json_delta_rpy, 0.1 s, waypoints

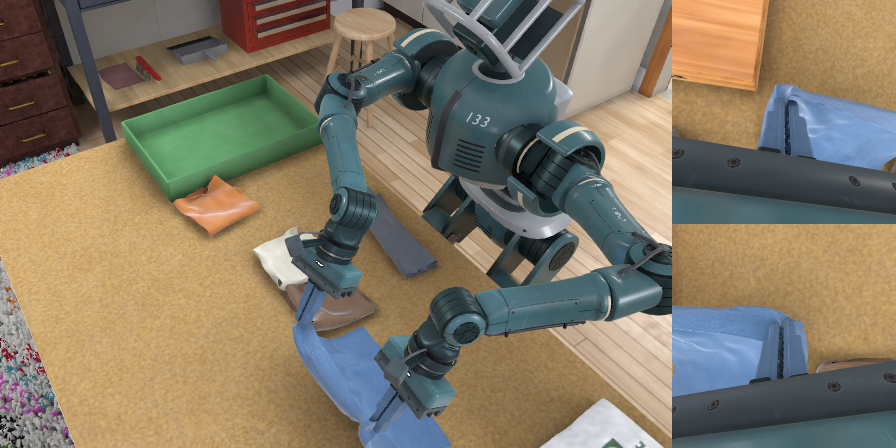R 571 186 149, 51 11 -85, 22 -98 0, 2. L 574 422 163, 52 -1 -85, -1 -100 1, 2. Base. Camera 871 787 999, -37 -62 -69, -86 51 1

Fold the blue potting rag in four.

{"right": {"position": {"x": -1.0, "y": 0.5, "z": 0.4}, "rotation": {"roll": -0.1, "pitch": -0.1, "yaw": 0.0}, "grip": 0.05}, "left": {"position": {"x": -0.9, "y": 0.9, "z": 0.9}, "rotation": {"roll": 0.0, "pitch": -0.2, "yaw": 0.1}, "grip": 0.04}, "base": {"forward": -0.4, "left": 0.0, "turn_left": 0.0}}
